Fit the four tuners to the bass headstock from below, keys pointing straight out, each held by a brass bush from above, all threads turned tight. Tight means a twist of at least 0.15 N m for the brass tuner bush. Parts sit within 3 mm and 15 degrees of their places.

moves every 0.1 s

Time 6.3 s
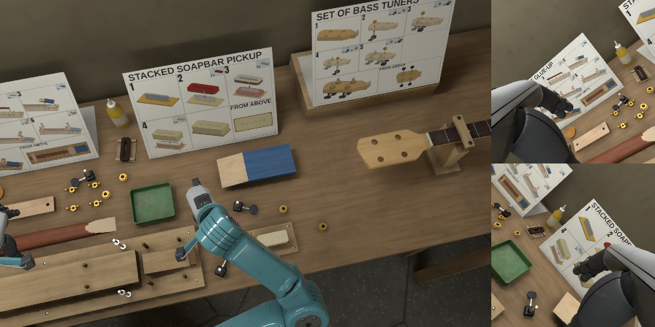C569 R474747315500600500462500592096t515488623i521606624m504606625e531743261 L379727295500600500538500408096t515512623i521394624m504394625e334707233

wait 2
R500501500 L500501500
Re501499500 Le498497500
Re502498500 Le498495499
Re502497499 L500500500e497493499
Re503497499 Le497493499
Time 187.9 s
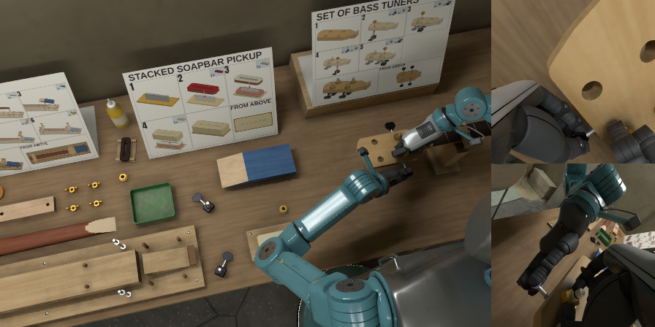C569 R611780367490600497406490468008t518531606i518562608m507545563e701728353 L612785355592509538508400504000t516461624i524446625m507446625e520777292

R499504499499518501500
R499504499500518500500
R499504500500518500500e509492496
R499504500499518500500e508492497
R499504500499517501500e507494497
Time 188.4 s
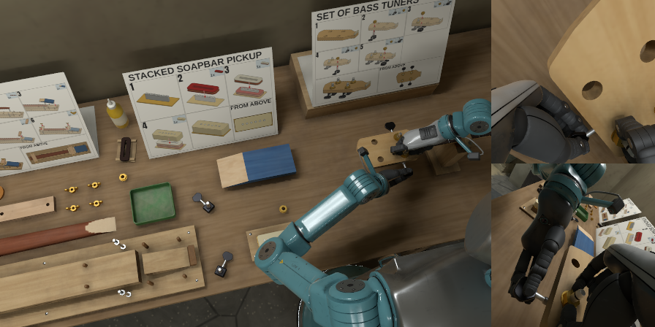C569 R611780367490600500400490498008t516531606i518563608m507545563e707724350 L612785355592509538508400504000t516461624i524446625m507446625e520777292

R499504500500517501500
R499504501500517501500
R499504501499516501500
R500504502499515501500t505520489i504481489
R500503502500511500500t503509496i501491496
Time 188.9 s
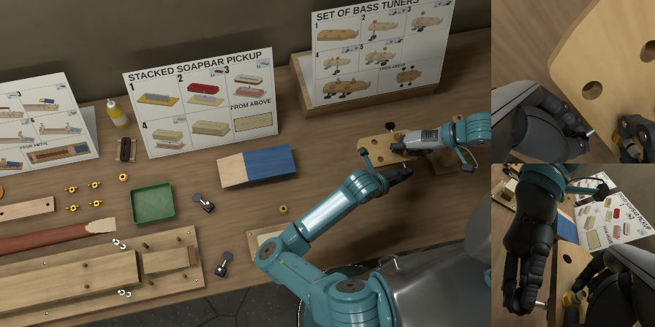C569 R611780367490599503403490523008t512531607i518563608m507545563e709723349 L612785355592509538508400504000t516461624i524446625m507445625e520777292

R500502502t502500500i499500500
Rt502498500i499501500
R500502501499501501500t501497500i500502500
Rt500497500i500503500
R500501500t500495501i500504500
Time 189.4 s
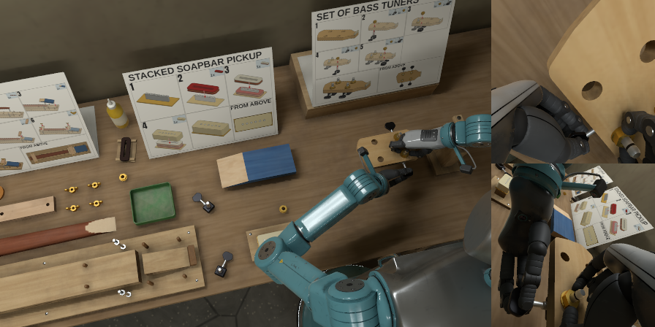C569 R611780368491600503404490525011t514529606i518565609m507545563e709724349 L612785355592509538508400504000t516461624i524446625m507445625e520777292

hold
R500500500500493501500t499495501
R500500500500483501500t503499501i500497499m500499508
R500502500500478502500t503503500i500494499m500499511
R499504500500477502500
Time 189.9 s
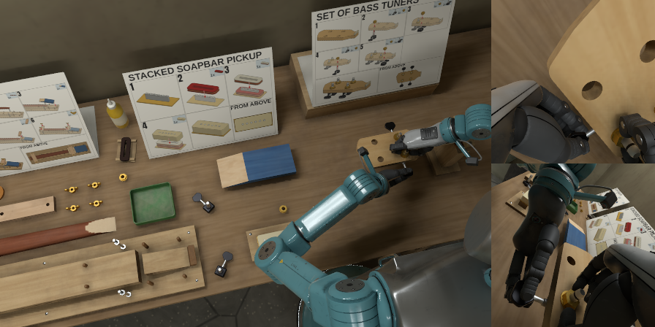C569 R611780367489599501401489502011t517527606i518564608m507543571e708723350 L612785355592509538508400504000t516461624i524446625m507445625e520777292

R499504500500484502500t502504501i501495500
R499503500499493501500t501503501i500501500
Ri500501500
Rt500503501
Rt500503501
Rt500501501
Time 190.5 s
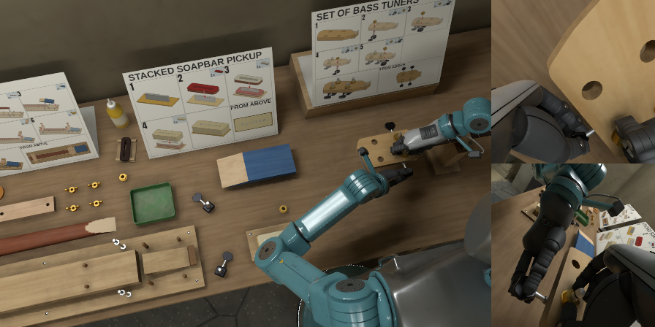C569 R611780367488599499401488491006t518532605i518563608m507544574e707724350 L612785355592509538508400504000t516461624i524446625m507445625e520777292

R499503500500500500500t500505499i501493497m500500499
Rt502513494i503485492m500500497
Rt503521489i505479486
Ri504480487m500500497
Rt502521489i504479487m500500497
Rm500500497
Rm500500497
Rm500500497
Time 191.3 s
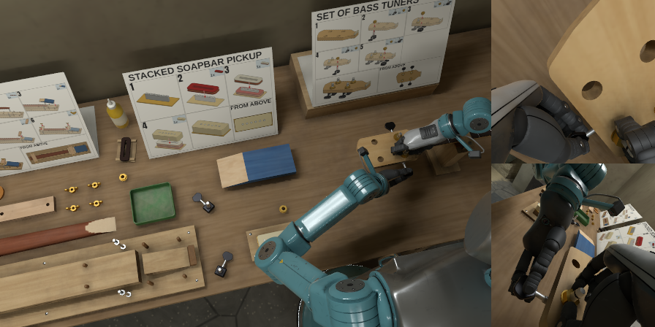C569 R611780368488599499401488491006t518533605i518562608m507544567e707724350 L612785355592509538508400504000t516461624i524446625m507445625e520777292

hold
Rm500500497
hold
hold
Rm500501498
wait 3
R499503499500505500500
R499503499500511500500
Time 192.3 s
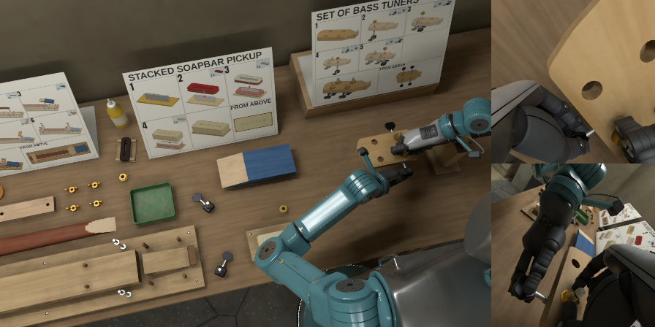C569 R611780367488599499401488494006t517533605i518562608m507545563e707724350 L612785355592509538508400504000t516461624i524446625m507445625e520777292

R499503499500515500500
R499503500500517501500
R500503500500517501500e503495498
R500503501500517501500
R500504501499517500500
